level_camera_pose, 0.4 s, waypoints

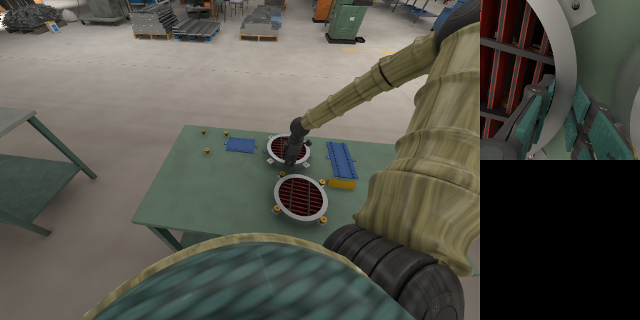R 260 718 608, 0 100 0, -15 0 -99, 22. Base. Camera 777, 0 76 65, 100 0 0
R565680402500600500485500401022 B500500500

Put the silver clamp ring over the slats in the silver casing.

R565679402500600501485501401020
